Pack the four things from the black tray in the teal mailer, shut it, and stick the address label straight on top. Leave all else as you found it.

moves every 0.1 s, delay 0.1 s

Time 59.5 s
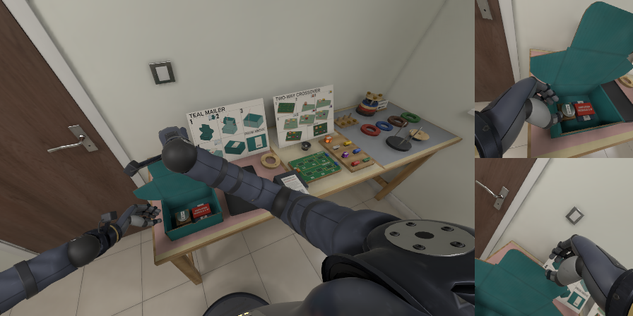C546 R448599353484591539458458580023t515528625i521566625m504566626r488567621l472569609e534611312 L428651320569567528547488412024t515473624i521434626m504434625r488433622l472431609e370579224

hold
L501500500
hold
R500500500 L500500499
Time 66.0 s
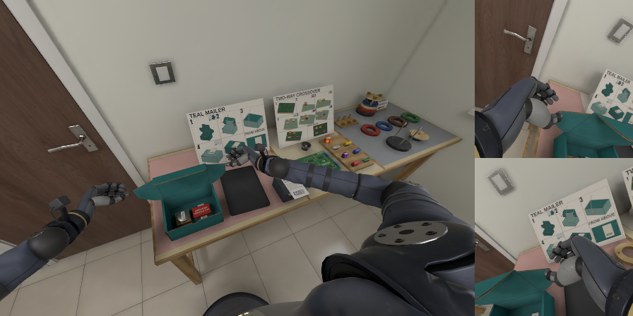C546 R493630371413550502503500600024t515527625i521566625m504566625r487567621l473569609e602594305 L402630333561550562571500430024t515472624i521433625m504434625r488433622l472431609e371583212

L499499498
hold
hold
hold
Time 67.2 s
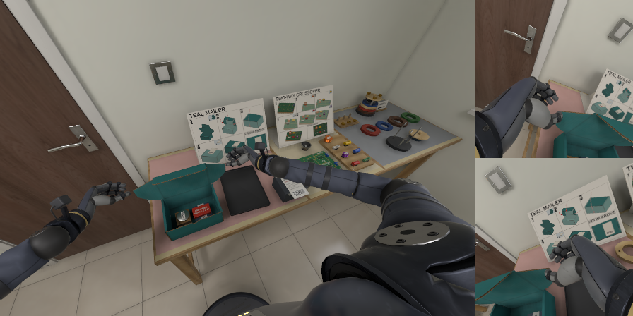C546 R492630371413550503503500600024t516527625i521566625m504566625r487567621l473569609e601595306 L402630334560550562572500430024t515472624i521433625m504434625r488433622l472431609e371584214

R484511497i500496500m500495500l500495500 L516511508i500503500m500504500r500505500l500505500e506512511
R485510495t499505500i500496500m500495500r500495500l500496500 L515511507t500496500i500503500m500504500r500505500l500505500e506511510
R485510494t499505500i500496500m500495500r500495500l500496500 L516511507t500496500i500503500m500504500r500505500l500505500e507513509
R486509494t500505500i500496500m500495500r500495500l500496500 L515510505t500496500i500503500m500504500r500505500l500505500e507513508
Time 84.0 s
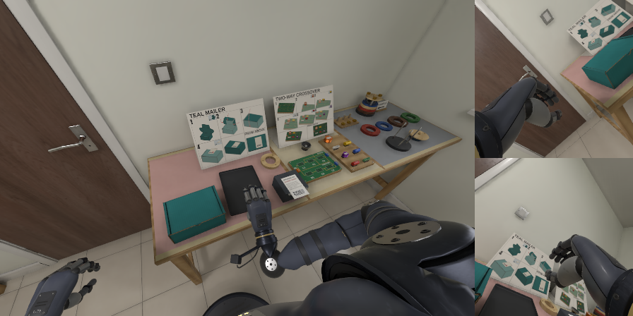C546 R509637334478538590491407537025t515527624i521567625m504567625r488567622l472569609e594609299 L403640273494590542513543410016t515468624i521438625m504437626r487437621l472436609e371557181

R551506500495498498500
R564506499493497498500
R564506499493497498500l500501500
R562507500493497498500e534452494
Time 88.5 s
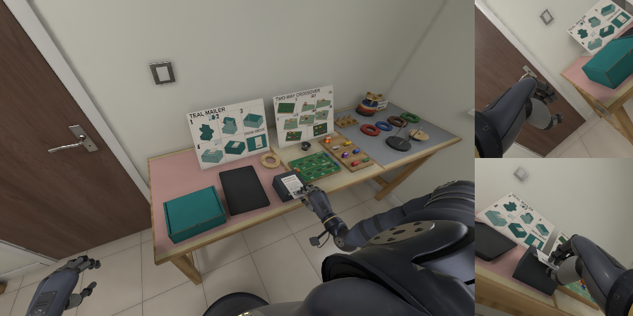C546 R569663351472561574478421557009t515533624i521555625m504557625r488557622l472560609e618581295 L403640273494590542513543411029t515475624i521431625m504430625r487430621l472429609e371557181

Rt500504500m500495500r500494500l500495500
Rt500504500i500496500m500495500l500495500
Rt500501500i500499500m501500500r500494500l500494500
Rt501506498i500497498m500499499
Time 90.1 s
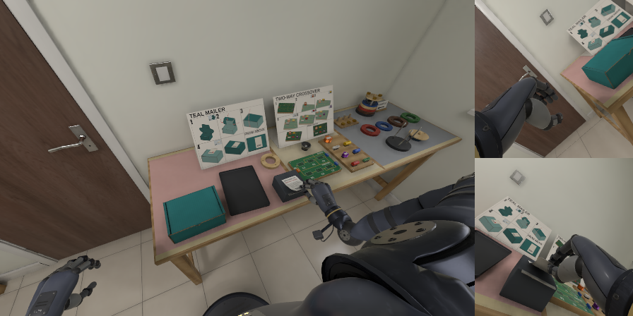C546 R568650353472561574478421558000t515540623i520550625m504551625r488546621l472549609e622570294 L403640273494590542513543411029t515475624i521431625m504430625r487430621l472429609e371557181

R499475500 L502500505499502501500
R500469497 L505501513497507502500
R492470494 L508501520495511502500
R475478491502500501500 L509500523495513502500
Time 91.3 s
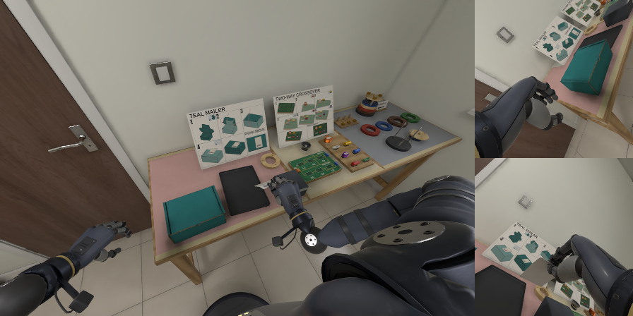C546 R527636343469552579481415549000t515539623i521550625m505551625r488547621l472549609e612586300 L413641297501596526467525409030t515475624i521431625m504430625r487430621l472429609e367567200

R451502490504499501500e468538509 L510501522496513502500
R451503490504499501500e465536509 L510500522495512502500
R450503490503499502500e462535506 L509500522495512502500
R450503490503499502500e460533503 L509501523495513502500e501477547
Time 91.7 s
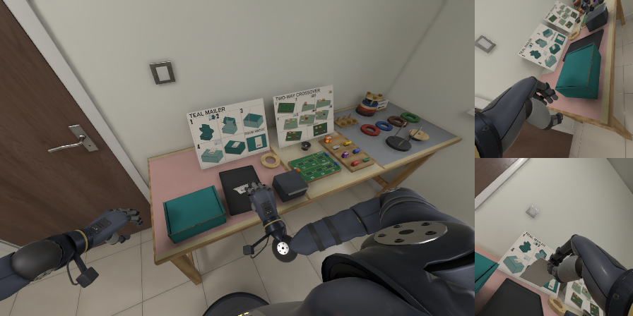C546 R505637339467548582482412544000t515539623i521550625m505551625r488547621l472549609e598602303 L418642306502598519450518415030t515475624i521431625m504430625r487430621l472429609e366563216

R451502490504499501500e459531502 L510501523496513503500e505473549
R451502490504499501500e457528500 L509500522496512503500e508475547
R451502490503499502500e456526498 L508500522495511503500e510485540
R451502490503500502500e454523497 L509500523495512503500e510500531
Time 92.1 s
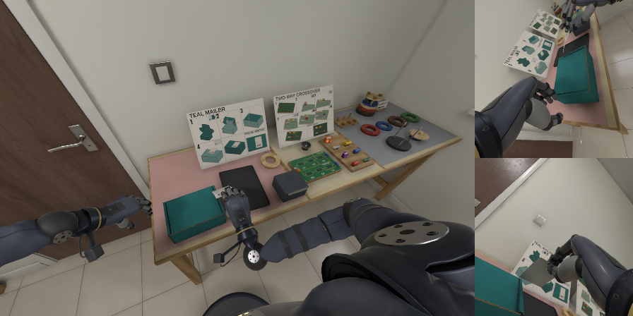C546 R484638334465542584484409539000t515539623i521550625m505551625r488547621l472549609e579615303 L421642316501599513435510425030t515475624i521431625m504430625r487430621l472429609e369553236

R450503489503500501500e453520495 L510501522495513502500
R450502489503499501500e453516494 L510501522496513502500
R461502492503499501500 L508500517497510502500
R482501496 L505499508
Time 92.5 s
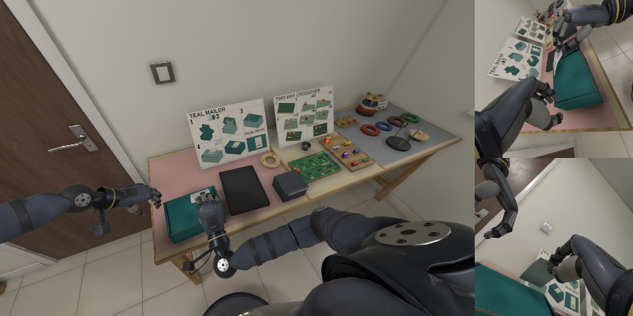C546 R464639330465537586486407535000t515539623i521550625m505551625r488547621l472549609e561622300 L425643324499600506422503437030t515475624i521431625m504430625r487430621l472429609e373558246

hold
hold
L500500499
hold
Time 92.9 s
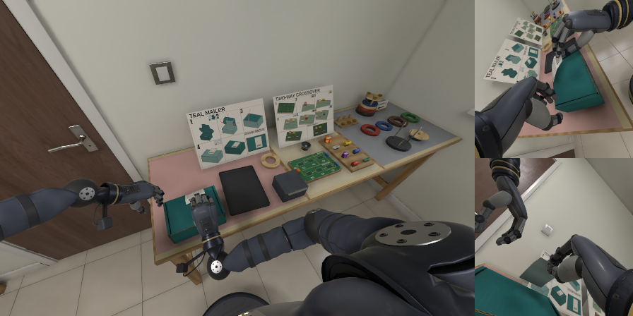C546 R463639330464537586486407534000t515539623i521550625m505551625r488547621l472549609e559622300 L425642325499600506422503438030t515475624i521431625m504430625r487430621l472429609e373558247

hold
R499500501 L499501500
hold
R500500500t502509498m500495498 L500500500
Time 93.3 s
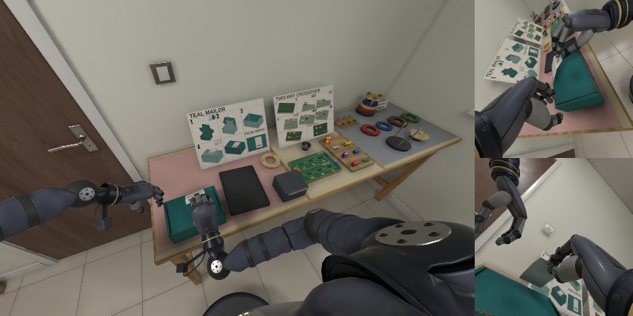C546 R463639330464537586486407534000t515539623i521550625m505551625r488547621l472549609e559622300 L425643325499600506422503438030t515475624i521431625m504430625r487430621l472429609e373558246

hold
hold
R500507499 L513503510503500501500
R500513498 L525507521506500503500
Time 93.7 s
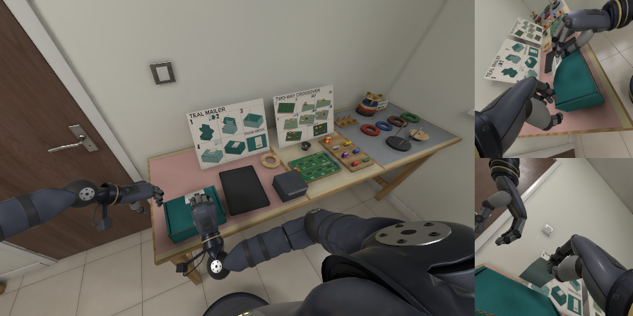C546 R463640330464537586485407534000t515539624i521550625m505551625r488547621l472549609e560622300 L427643327499600508422504438030t515475624i521431625m504430625r487430621l472429609e374558248

R502515496 L532508526507500504500
R503513495 L532508525506500504500
R503512494 L532507520504500503500e521502529
R502511494 L530507515
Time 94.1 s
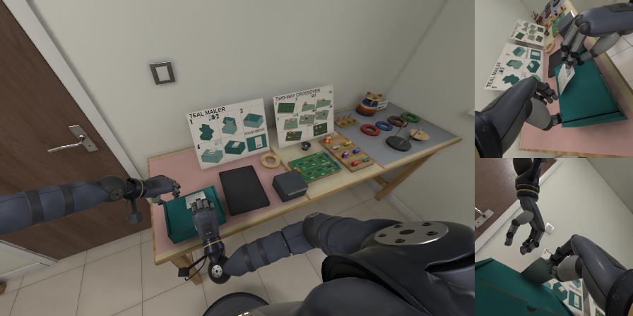C546 R464646328464537586486407534000t515539624i521550625m505551625r488547621l472549609e558624297 L440646337493599516422504438030t515475624i521431625m504430625r487430621l472429609e382557262

R502512494 L529508512501500500500
R502511495 L530508513
R502507497 L529509513
L526510512
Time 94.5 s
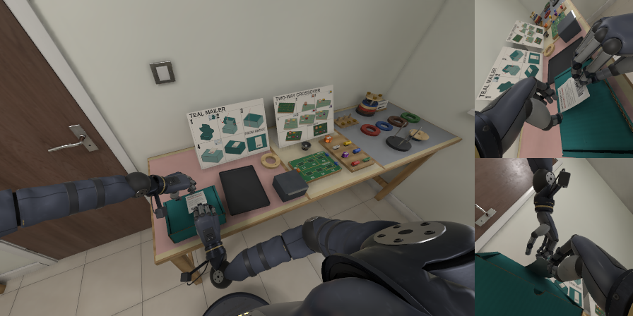C546 R465650326464537586486407534000t515539624i521550625m505551625r488547621l472549609e558625295 L453650343493598516422505438030t515475624i521431625m504430625r487430621l472429609e391562271

L517512507
L507514503
L501514500
L500512499
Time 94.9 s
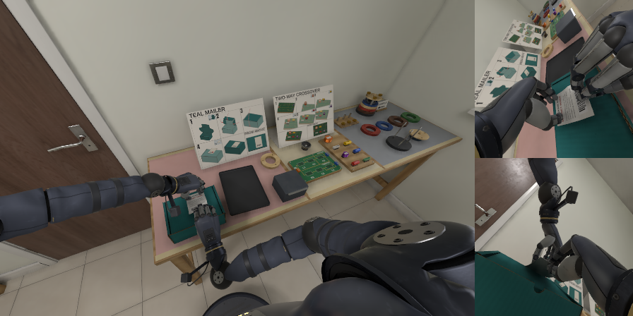C546 R465650326464537586486407534000t515539624i521550625m505551625r488547621l472549609e558625295 L457656345493598516422505438030t515475624i521431625m504430625r487430621l472429609e395567273

R500500500 L500508500
hold
hold
L499502500
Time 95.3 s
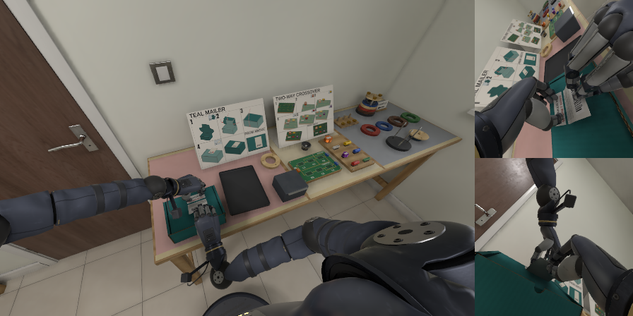C546 R465650326464537586486407534000t515539624i521550625m505551625r488547621l472549609e558625295 L457657345493598516422505438030t515476624i521431625m504430625r487430621l472429609e395568274

Rt501507498i500494498m500496498
Rt500502499i500498499m500499499 L499503500
Rt500499500i500501500m500501500r500501500l500501500
Rt500498500i500502500m500502500r500503500l500503500 Lt501500501
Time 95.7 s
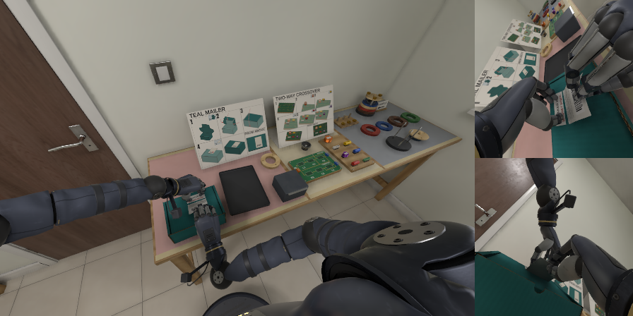C546 R465650326464537586486407534000t515538624i521550625m505551625r488547621l473549609e558625295 L457657345493598516422505438030t515476624i521431625m504430625r487430621l472429609e395568274

Rt500497500i500504500m500504500r500504500l500504500
Rt500495500i500505500m500505500r500505500l500505500
Rt500491500i500511500m500510500r500511500l500514500
Rt500494500i500505500m500504500r500508501l500507500
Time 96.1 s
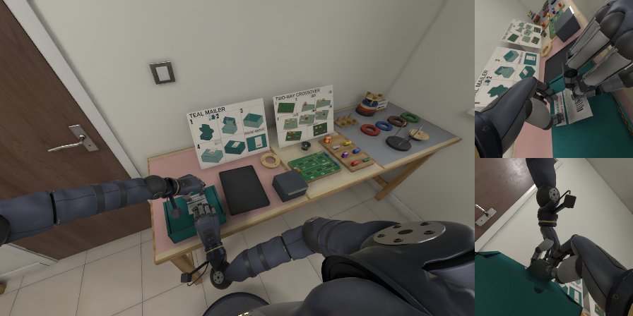C546 R465650326464537586486407534008t515533624i521556625m505557625r488554620l472556609e558625295 L457657345493598516422505438030t515475625i521431625m504430625r487430621l472429609e395568274

Rt500491500i500506500m500506500r499509501l500508500
Ri500503500r499505501l500504500
Rt499494500
Rr500502500
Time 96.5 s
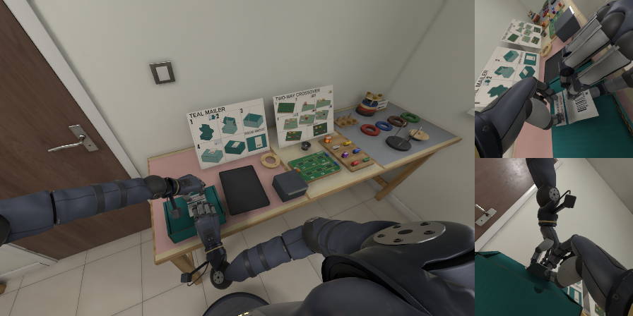C546 R465650326464537586486407534022t515525624i521562625m505563625r487562622l472564609e558625295 L457657345493598516422505438030t515475625i521431625m504430625r487430621l472429609e395568274

Rt499499500
Rt499501501 Lt500501500
Rt499502501
Rt499503500
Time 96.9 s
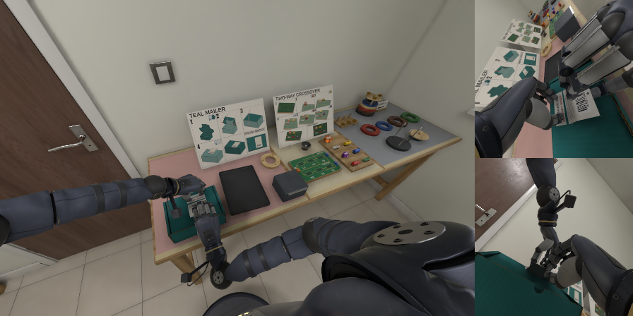C546 R465650326464537586486407534023t515525625i521563625m505563625r487563622l472565609e558625295 L457657345493598516422505438030t515476625i521431625m504430625r487430621l472429609e395568274

R501500499
R501499498t499502500
R501499497t499502500
R501499497
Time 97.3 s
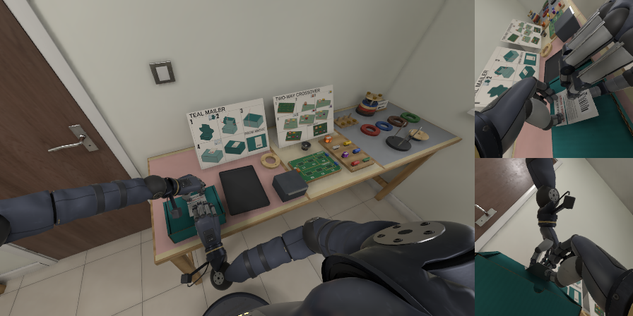C546 R465650326464537586486407534022t515526625i521563625m505563625r487563622l472565609e558625295 L457657345493598516422505438030t515476624i521431625m504430625r487430621l472429609e395568274

R502499497
R502499497t500503499 L499504499
R501499496
R501498496t499504499
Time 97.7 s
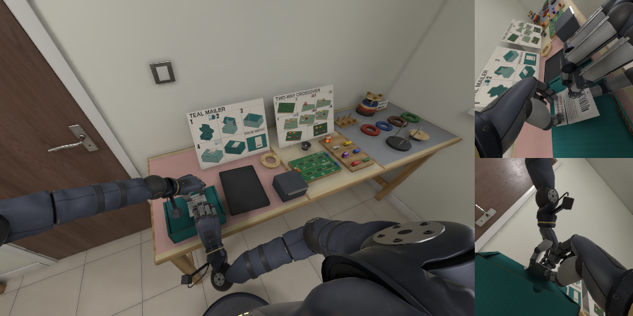C546 R466649325464537586486407534021t516526625i521563625m505563625r487563622l472565609e559625295 L457657345493598516422505438030t515476624i521431625m504430625r487430621l472429609e395568273

R501498495t499504499
R501499496t499504499e500498501
R501499496
R501498496t499504499
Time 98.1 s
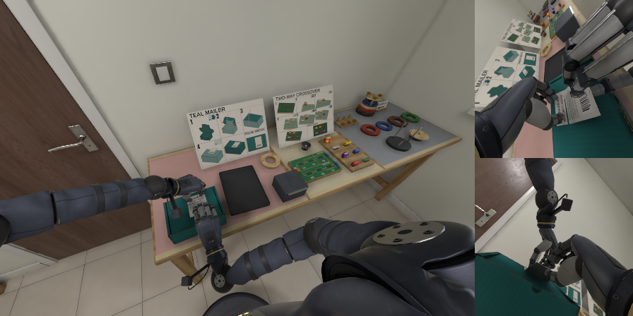C546 R466649324464537586486407534021t515527625i521563625m505563625r487563622l472565609e559626295 L457657345493598516422505438030t516476624i521431625m504430625r487430621l472429609e395569274

R502498496
R502498496t499505499
R501499496t499504499
R501499496 Lt498501500
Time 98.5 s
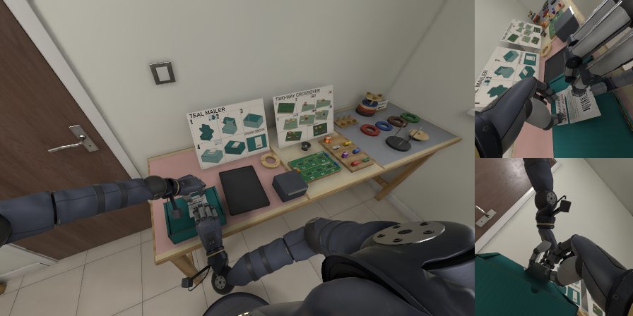C546 R466649323464537586486407534019t515529624i521563625m505563625r487563622l472565609e559625295 L457657345493598516422505438030t517475624i521431625m504430625r487430621l472429609e395569274

Lt497501500
R501498497t499502499
R501498496 Lt496501500
R501498496
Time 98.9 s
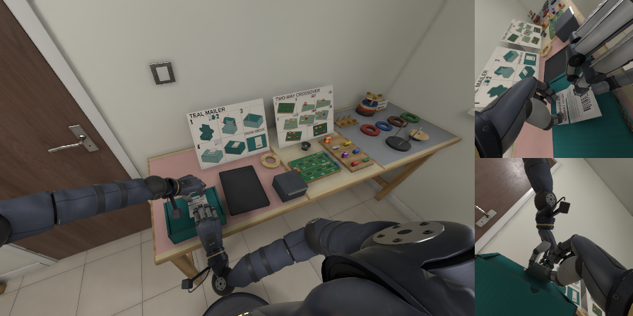C546 R467649322464537586486407534020t515528624i521563625m505563625r487563622l472565609e560625294 L458657345493598516422505438030t517475624i521431625m504430625r487430621l472429609e396569274

R502498495t499503499
R502498494 Lt496502500
R502499495t500501500
R501499497t501501501
